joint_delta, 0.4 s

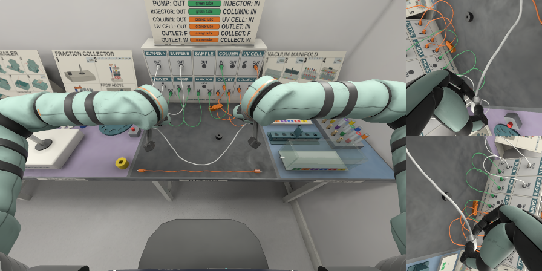R joints 87 58 -67 132 95 -118 70, 441 -153 1069, 28 -59 -76, 72 65 -24, 4, tips 14 25 91, 16 46 92, 5 38 53. L joints 81 56 -65 130 98 -127 66, 440 175 1046, 25 69 -68, -68 62 39, 3, tips 15 -27 91, 15 -49 92, 6 -37 53. Torso joints 272. Base. Head 0 46. Camera 123 0 1393, 62 0 -78, 0 -100 0

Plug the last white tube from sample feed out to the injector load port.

R434517616458443651210496t501515492i503485489m500500500 L491427574423465569268497t502484492i503513492m500500500 B500500500
